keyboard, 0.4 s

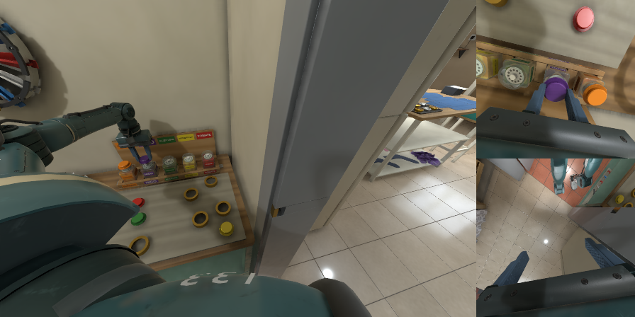R 354 102 86, 0 100 0, -88 0 48, 110. L -409 445 535, -1 100 -1, -97 -1 -24, 38. Base. Head 29 40. Camera 1392, 0 64 76, 100 0 0

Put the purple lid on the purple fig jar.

L> f10 x9
